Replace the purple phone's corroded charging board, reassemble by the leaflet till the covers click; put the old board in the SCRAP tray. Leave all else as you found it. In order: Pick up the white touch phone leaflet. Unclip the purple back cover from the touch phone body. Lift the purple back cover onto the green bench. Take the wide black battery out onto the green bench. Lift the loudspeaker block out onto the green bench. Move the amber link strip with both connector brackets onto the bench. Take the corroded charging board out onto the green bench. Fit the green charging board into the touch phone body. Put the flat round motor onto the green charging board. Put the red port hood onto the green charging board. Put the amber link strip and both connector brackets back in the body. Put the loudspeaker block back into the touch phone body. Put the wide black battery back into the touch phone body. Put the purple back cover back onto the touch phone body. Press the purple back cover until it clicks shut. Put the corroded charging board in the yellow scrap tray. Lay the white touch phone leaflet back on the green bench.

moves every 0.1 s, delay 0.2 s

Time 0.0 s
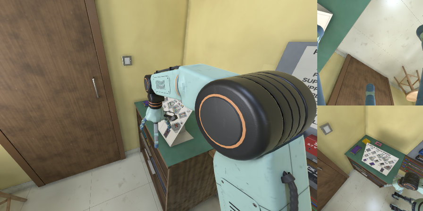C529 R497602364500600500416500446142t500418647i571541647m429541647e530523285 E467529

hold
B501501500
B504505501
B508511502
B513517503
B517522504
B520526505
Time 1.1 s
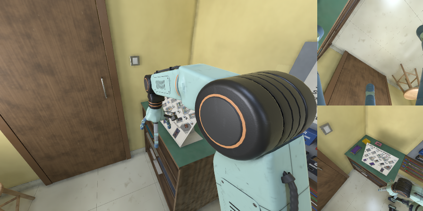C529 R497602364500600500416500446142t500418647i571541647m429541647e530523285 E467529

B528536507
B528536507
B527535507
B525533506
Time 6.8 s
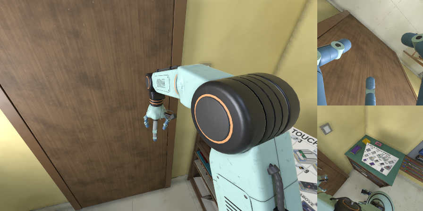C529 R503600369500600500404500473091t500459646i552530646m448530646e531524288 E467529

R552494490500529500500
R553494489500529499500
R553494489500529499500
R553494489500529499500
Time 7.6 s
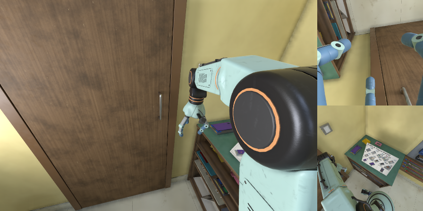C529 R545596362499600501415499553091t500459646i552530646m448530646e539519276 E467529

R553494489500528499500
R554494488499529499500
R554495489499529499500
R553495490500529499500
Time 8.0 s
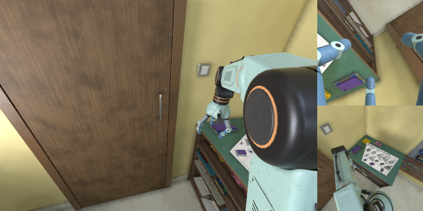C529 R568593357499600501446499584091t500459646i552530646m448530646e541518276 E467529

R553494489500528499500
R554494489499528499500
R554495489499529499500
R554495489500529499500
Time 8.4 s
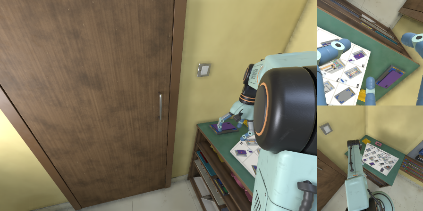C529 R591591352499600501486499599091t500459646i552530646m448530646e547519280 E467529

R553495489500529499500
R553495489500529499500
R553495489499529499500
R553495489499528499500
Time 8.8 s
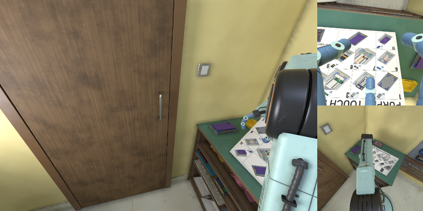C529 R615588348499600500530500595091t500459646i552530646m448530646e557522285 E467529

R553495489500528500500
R552495489500529499500
R547496490500529499500
R541496492500529499500
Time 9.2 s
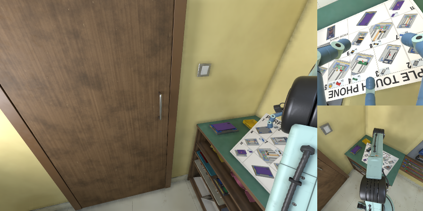C529 R641586342499600500572501570091t500459646i552530646m448530646e572527290 E467529

R533497493500529499500
R525498494500527499500
R516498496500518500500
R510499498500509500500
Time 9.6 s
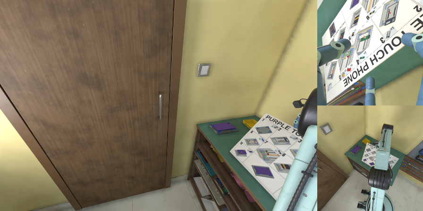C529 R654584340500600500593500538091t500459646i552530646m448530646e584532292 E467529

hold
R501500500
hold
hold
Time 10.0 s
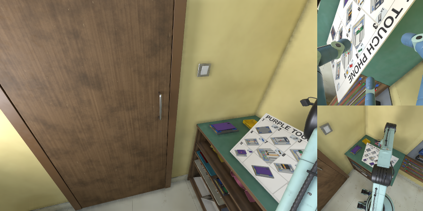C529 R658584339500600500597500526091t500459646i552530646m448530646e586533292 E467529

R502506501
R504514501
R504520501
R503521501
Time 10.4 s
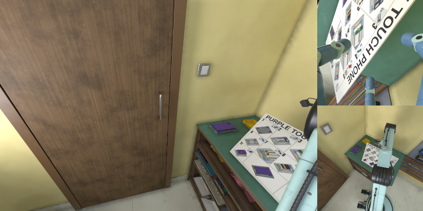C529 R659587339500600500597500526091t500459646i552530646m448530646e587534293 E467529

R502518501500501499500
R501513500
R500507500500500500500
hold
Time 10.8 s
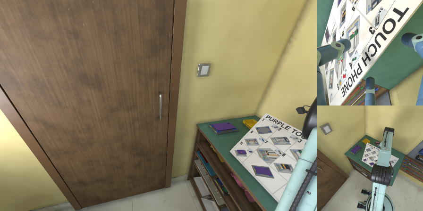C529 R660594339500600500597500525091t500459646i552530646m448530646e587534293 E467529

hold
hold
Rt500517501i483489500m517489500
Rt500514503i487492502m513492502
Rt500515501i490494503m510494503
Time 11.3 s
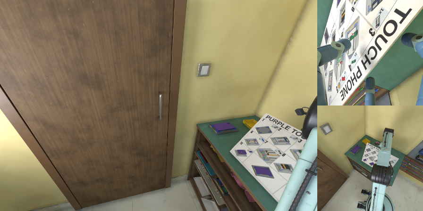C529 R660595339500600500597500525083t500463647i548528647m452528647e587534293 E467529

Rt500518498i491495503m509495503
Rt500520496i489494502m511494502
Rt500520494i488493500m512493500
Rt500521492i487492499m513492499
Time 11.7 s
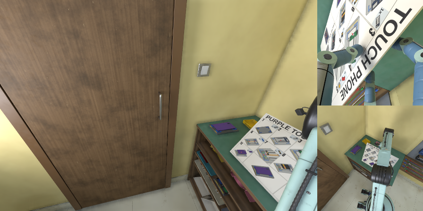C529 R660595339500600500597500525046t500486647i534520650m466520650e587534293 E467529

Rt500520491i487492498m513492498
Rt500519491i487491498m512491498
Rt500520489i489489498m511488498
Rt500520488i491487498m509487498
